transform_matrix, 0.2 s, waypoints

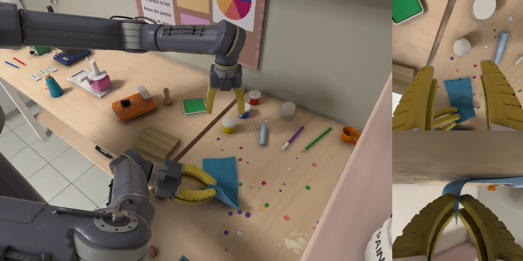R 627 -60 49, 92 -16 -37, 21 97 9, 3. L 698 190 125, 0 -1 -100, 98 -17 0, 80. Camera 594 -453 697, 0 70 -72, 100 -7 -6
right matrix: -0.344 0.210 0.915 0.627 0.164 0.973 -0.162 -0.060 -0.925 0.095 -0.369 0.049; gripper: 0.003
left matrix: 0.173 0.985 -0.003 0.698 0.985 -0.173 -0.005 0.190 -0.006 -0.002 -1.000 0.125; gripper: 0.080

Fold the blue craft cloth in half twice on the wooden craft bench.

right matrix: -0.371 -0.078 0.925 0.643 -0.554 0.819 -0.153 -0.020 -0.745 -0.569 -0.347 0.057; gripper: 0.005
left matrix: 0.173 0.985 0.015 0.697 0.985 -0.173 -0.004 0.190 -0.001 0.015 -1.000 0.125
